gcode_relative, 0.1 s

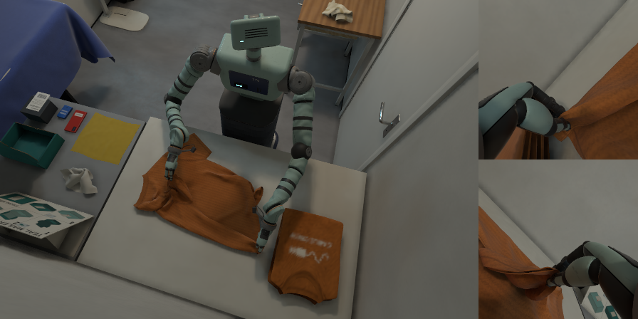R 598 -226 92, 56 0 -83, 83 0 56, 0, tips 13 35 106, 18 44 106, 3 41 106. L 762 255 43, 27 0 -96, -96 0 -27, 0, tips 11 -30 105, 18 -42 105, 4 -44 106. Base. Camera 950 214 1315, -40 -12 -91, -31 95 1

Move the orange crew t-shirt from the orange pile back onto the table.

T1 G91 G1 X2.7 Y-2.2 Z9.3
T2 G91 G1 X0.1 Y-0.2 Z2.3 A-0.1 B-0.2 C0.0 S0.0
